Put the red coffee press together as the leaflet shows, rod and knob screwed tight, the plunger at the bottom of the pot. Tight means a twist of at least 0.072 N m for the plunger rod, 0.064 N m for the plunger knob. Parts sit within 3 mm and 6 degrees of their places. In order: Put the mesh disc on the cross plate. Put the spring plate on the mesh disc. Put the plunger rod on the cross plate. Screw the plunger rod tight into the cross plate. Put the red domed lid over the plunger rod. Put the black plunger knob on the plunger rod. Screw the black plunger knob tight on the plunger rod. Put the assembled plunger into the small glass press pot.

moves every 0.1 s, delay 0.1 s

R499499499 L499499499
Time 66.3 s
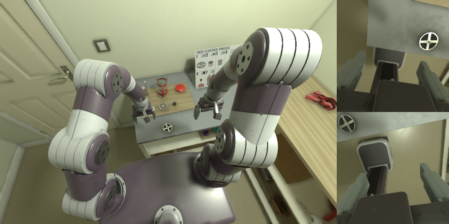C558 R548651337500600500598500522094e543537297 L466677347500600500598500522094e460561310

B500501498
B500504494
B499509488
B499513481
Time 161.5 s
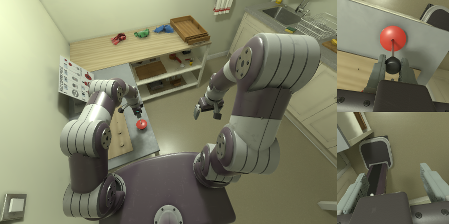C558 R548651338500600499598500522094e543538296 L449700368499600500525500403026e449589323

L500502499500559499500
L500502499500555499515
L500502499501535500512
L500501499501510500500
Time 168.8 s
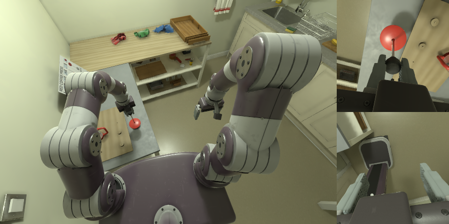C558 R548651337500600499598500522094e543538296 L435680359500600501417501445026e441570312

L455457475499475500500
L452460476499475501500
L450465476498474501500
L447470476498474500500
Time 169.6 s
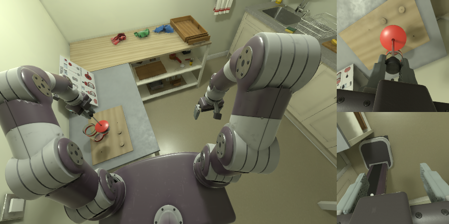C558 R548651338500600500598500522094e543538296 L390657341501600500478500402026e420557295

L443507486500477501500
L451509488500480501500
L466508491500486501500
L481504494500492502500
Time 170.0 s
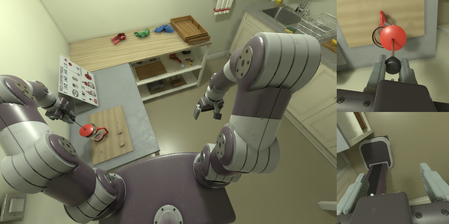C558 R548651337500600500598500522094e544538296 L370661336502600500506500400026e409563294

L492501497
hold
hold
hold
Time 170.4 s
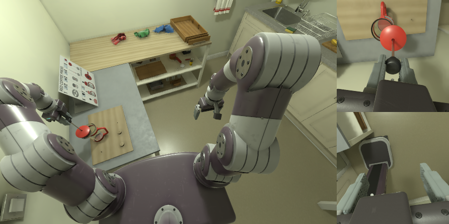C558 R548651337500600500598500522094e543538296 L368662335500600500509500400026e407564294

hold
hold
L501498499
L502498499
hold
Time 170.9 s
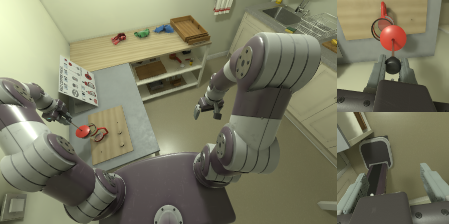C558 R548651337500600499598500522094e543538296 L368662335500600500509500400026e408564294

hold
hold
L501499506
L502499513
L502500519
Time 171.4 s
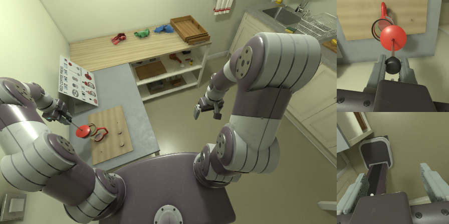C558 R548651337500600500598500522094e543538296 L368662337500600500509500400026e408565296

L502501521
L502502515
L501504507
L501505501
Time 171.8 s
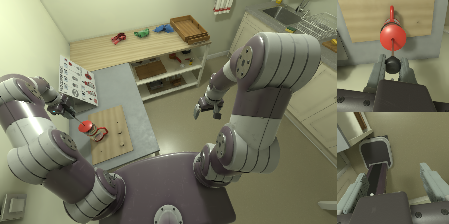C558 R548651337500600499598500522094e543538296 L368663345500600500509500400026e407569300

L501505499
L501504499
L501503499
hold
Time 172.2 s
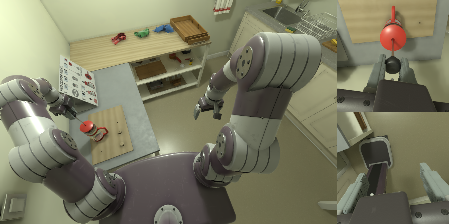C558 R548651337500600500598500522094e543538296 L368666345500600500509500400026e407570301

hold
hold
hold
hold
L501501499
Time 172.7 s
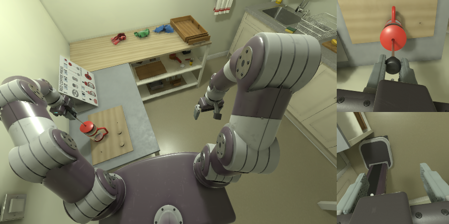C558 R548651337500600500598500522094e543538296 L368666345500600500509500400026e407570301

L501503499
L501504499
L501504499
hold
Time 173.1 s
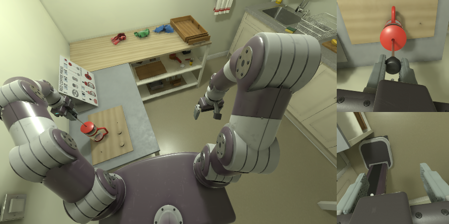C558 R548651337500600499598500522094e543538296 L368668345500600500509500400026e406571301

hold
hold
hold
L501501499
L501503499
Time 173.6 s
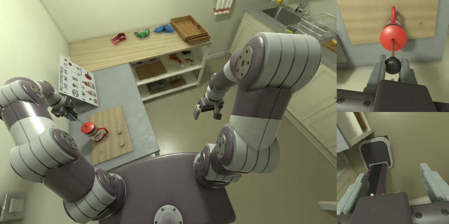C558 R548651337500600500598500522094e543538296 L368669345500600500509500400026e406572302

L501506499
L501508499
L501510499
L501513499
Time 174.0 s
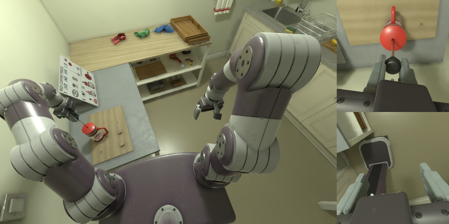C558 R548651337500600500598500522094e543538296 L369673345500600500509500400026e406574302

L501518499
L501522499
L501525499
L501526499
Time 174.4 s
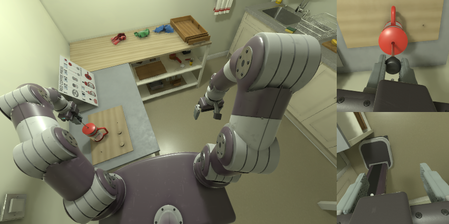C558 R548651337500600500598500522094e543538296 L369683345500600500509500400026e404580305

L501526499
L501524499
L501519499
L501514499
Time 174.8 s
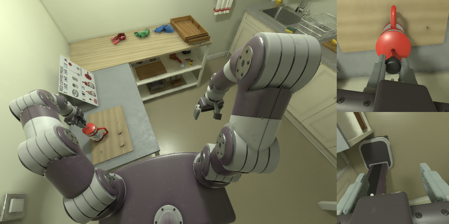C558 R548651337500600500598500522094e543538296 L369694345500600500509500400026e402588307

L501509499
L501504499
L501501499
L501500499
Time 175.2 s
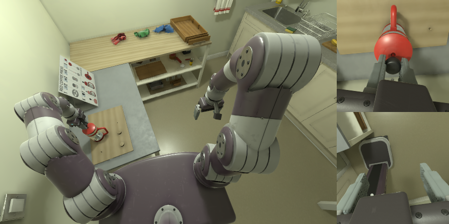C558 R548651337500600500598500522094e543538296 L369697345500600500509500400026e402590307

hold
hold
L500500499500500500534
hold
hold
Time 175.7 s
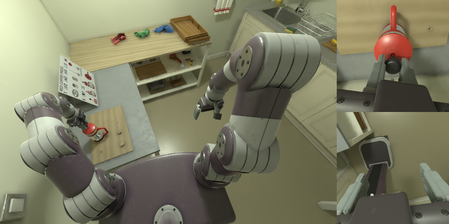C558 R548651337500600499598500522094e543538296 L368697345500600500509500400056e401591307

L501499499
L501496499
L501491499
L502485498
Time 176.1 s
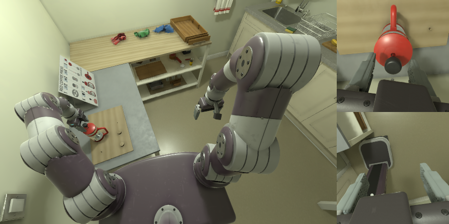C558 R548651337500600500598500522094e543538296 L368696345500600500509500400060e402589307

L503477497
L506473493
L512475486
L518479479
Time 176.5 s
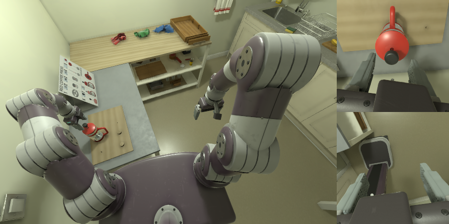C558 R548651337500600499598500522094e543538296 L370687343500600501509501400060e405579304

L522482474
L521486475
L516491481
L509495489
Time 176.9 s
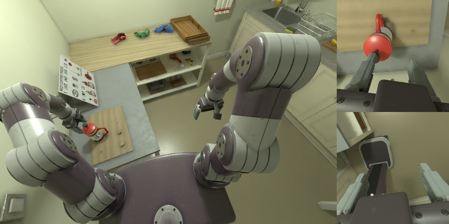C558 R548651337500600499598500522094e543538296 L378680334499600501509501400060e409569298

L504498495
hold
hold
hold
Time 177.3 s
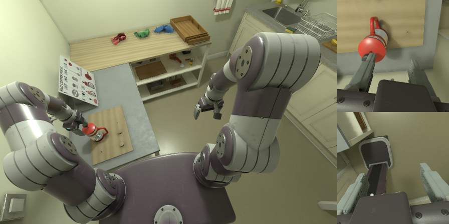C558 R548651337500600499598500522094e543538296 L380679332500600500509500400060e410568297

hold
hold
hold
hold
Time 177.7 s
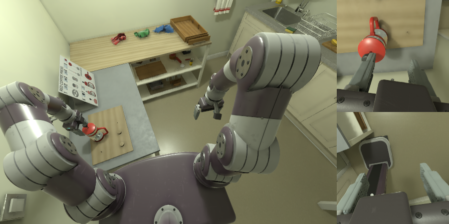C558 R548651337500600500598500522094e543538296 L380679332500600500509500400060e410568298

hold
hold
hold
hold
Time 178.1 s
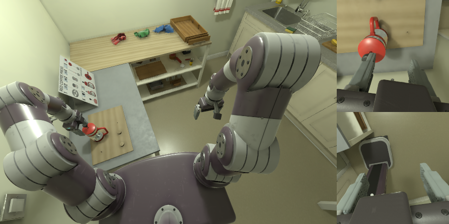C558 R548651337500600499598500522094e543538296 L380679332500600500509500400060e410568298

hold
hold
hold
hold
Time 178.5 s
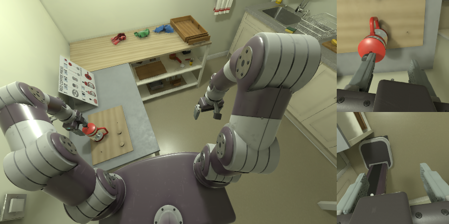C558 R548651337500600500598500522094e543538296 L380679332500600500509500400060e410568298

done
